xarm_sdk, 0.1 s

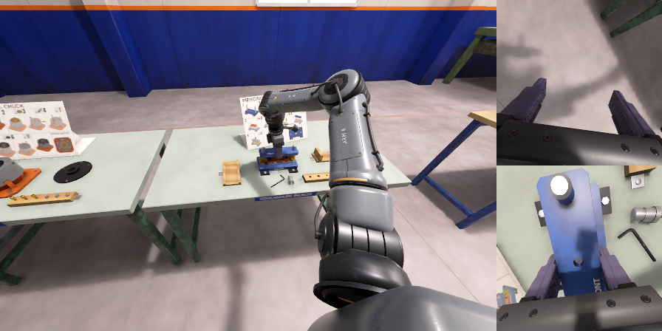R 232 -768 971, -16 -7 -98, -40 92 0, 56. L 503 96 744, 23 -25 -94, -36 -92 16, 94. Base. Head -73 43. Camera 184 -79 1506, 21 -70 -68, -96 -29 0
right.set_servo_cartesian([232.3, -768.0, 970.7, 180.0, -10.0, -156.5])
right.set_gripper_position(506)
left.set_servo_cartesian([502.5, 96.5, 744.0, 170.5, -17.3, -18.4])
left.set_gripper_position(850)
base.move(0.0, 0.0, 0.0)
head.move(-73.2, 43.1)

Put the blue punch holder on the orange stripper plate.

right.set_servo_cartesian([232.6, -768.8, 967.7, 180.0, -10.0, -156.0])
right.set_gripper_position(641)
left.set_servo_cartesian([503.0, 95.8, 744.3, 170.5, -17.4, -18.4])
base.move(0.2, 0.0, 0.0)
head.move(-73.1, 43.1)
